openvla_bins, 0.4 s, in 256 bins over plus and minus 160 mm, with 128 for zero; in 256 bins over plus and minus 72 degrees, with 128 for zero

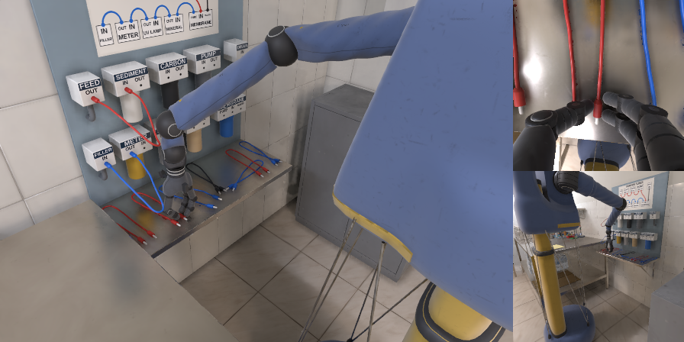R -280 152 1264, -5 82 57, 63 -42 65, 12, tips 0 -19 176, 15 16 178, -15 16 178. Base. Camera 1644, 4 -82 -57

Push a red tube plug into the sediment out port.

128 128 128 128 128 128 15 128 127 128 128 123 128 128 130 128 128 128 128
